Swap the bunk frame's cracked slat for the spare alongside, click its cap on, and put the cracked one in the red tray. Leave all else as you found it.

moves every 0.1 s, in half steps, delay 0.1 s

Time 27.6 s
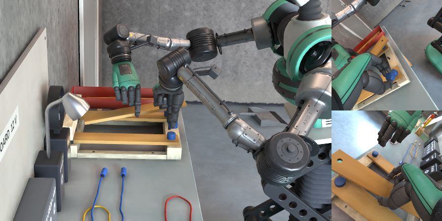C523 R486645596514599504525501403029t515516624i515575625m506545562r490542556l478542551e536613665 L512638563500600499506499400014t515467624i523436625m507439625r490457556l478458551e570627496

hold
hold
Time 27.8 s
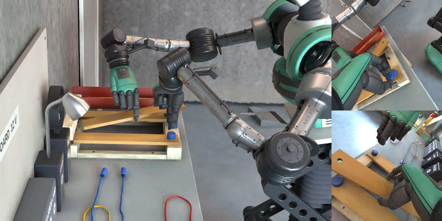C523 R485647595515599504525500403029t515516624i515575625m506545562r490542556l478542551e536612662 L512638563500600499506499400014t515467624i523436625m507439625r490457556l478458551e570627496

hold
R496508501500500502500
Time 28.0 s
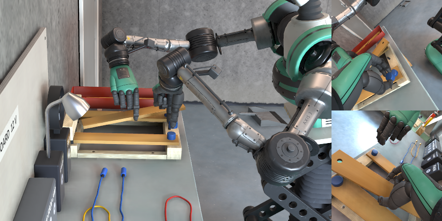C523 R485647596515599504525500403029t515516624i515575625m506545562r490542556l478542551e536612662 L512638563500600499506499400014t515467624i523436625m507439625r490457556l478458551e570627496

R490518501
R488516502500500502500
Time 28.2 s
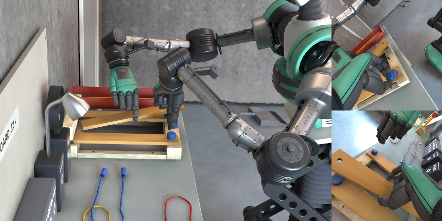C523 R484648596514599504525501403029t515516624i515575625m506545562r490542556l478542551e536612662 L512638563500600499506499400014t515467624i523436625m507439625r490457556l478458551e570627496

R488506502
R489500508
